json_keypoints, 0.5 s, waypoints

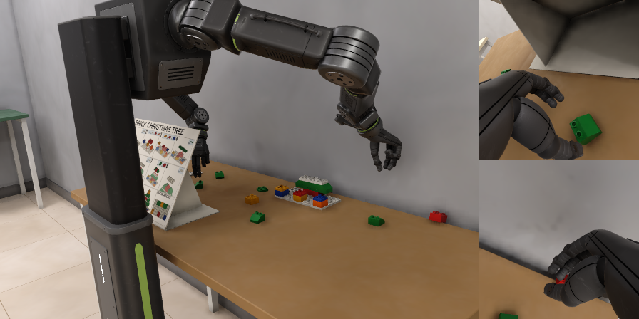R 512 -333 150, 1 0 -100, 97 -26 1, 11, tips 13 27 104, 20 51 105, 6 52 105, -9 34 55, -18 32 50. L 330 320 61, 0 0 -100, 56 83 0, 56, tips 12 -5 104, 20 -74 105, 6 -74 106, -9 -34 56, -18 -33 50. Base. Camera -491 -1044 506, 58 78 -25, 79 -61 -8
{"right": {"points": [511.0, -332.5, 270.0, 496.5, -328.5, 149.9, 526.8, -336.6, 150.1], "thumb": [12.6, 27.4, 104.4], "index": [19.9, 50.9, 105.2], "middle": [5.5, 51.9, 105.4], "ring": [-8.5, 33.9, 55.4], "little": [-18.3, 32.3, 50.3]}, "left": {"points": [329.7, 319.8, 180.7, 350.9, 351.5, 60.7, 308.3, 288.7, 60.6], "thumb": [12.3, -5.1, 104.5], "index": [19.9, -73.6, 105.2], "middle": [5.7, -73.7, 105.6], "ring": [-8.6, -33.7, 55.8], "little": [-17.8, -33.3, 49.6]}, "base": [0.0, 0.0, 0.000]}

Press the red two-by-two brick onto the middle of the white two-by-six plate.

{"right": {"points": [522.6, -433.9, 251.4, 486.5, -424.3, 131.2, 560.1, -443.4, 131.6], "thumb": [12.6, 5.3, 104.5], "index": [19.9, 73.2, 105.1], "middle": [5.5, 73.3, 105.5], "ring": [-8.7, 34.0, 55.7], "little": [-18.1, 32.3, 50.4]}, "left": {"points": [329.3, 319.2, 181.0, 350.5, 350.9, 61.1, 307.9, 288.2, 60.9], "thumb": [12.2, -5.4, 104.5], "index": [19.9, -73.7, 105.2], "middle": [5.7, -73.1, 105.6], "ring": [-8.7, -33.7, 55.9], "little": [-17.6, -33.4, 49.6]}}
